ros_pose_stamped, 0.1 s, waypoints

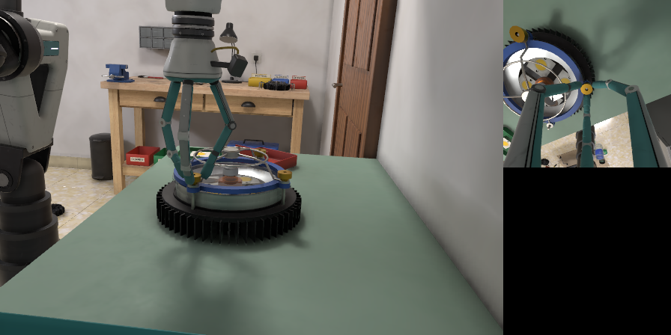R 488 -306 102, 0 0 -100, -87 -49 0, 24, tips 0 -19 199, 16 9 199, -16 8 199. Base. Camera 612 -910 294, -5 96 -28, 100 7 4
pose: {position: {x: 0.4879, y: -0.3062, z: 0.1015}, orientation: {x: -0.863, y: 0.505, z: 0.002, w: 0.001}}
gripper: {position: 0.0240}
thumb: {thumb_x: 0.0000, thumb_y: -0.0188, thumb_z: 0.1989}
index: {index_x: 0.0161, index_y: 0.0094, index_z: 0.1994}
middle: {middle_x: -0.0157, middle_y: 0.0084, middle_z: 0.1986}
base: {forward: 0.0000, left: 0.0000, turn_left: 0.000}

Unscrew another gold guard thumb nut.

pose: {position: {x: 0.4883, y: -0.3058, z: 0.1119}, orientation: {x: -0.607, y: 0.794, z: 0.001, w: 0.000}}
gripper: {position: 0.0243}
thumb: {thumb_x: 0.0000, thumb_y: -0.0182, thumb_z: 0.1989}
index: {index_x: 0.0162, index_y: 0.0094, index_z: 0.1993}
middle: {middle_x: -0.0172, middle_y: 0.0089, middle_z: 0.1991}
base: {forward: 0.0006, left: 0.0000, turn_left: 0.000}
